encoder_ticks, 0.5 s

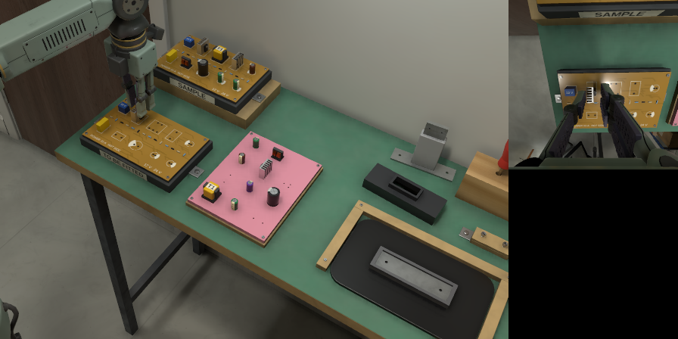R joints -72 106 88 75 75 96 -15, 724 327 939, 0 0 -100, 20 -98 0, 24. Torso joints 618. Camera 250 -435 1728, 49 45 -75, 71 -71 4
1226,3257,3049,2905,2900,3138,1873,24,618

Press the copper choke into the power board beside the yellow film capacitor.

1345,3257,3028,2891,2903,3164,2119,27,618
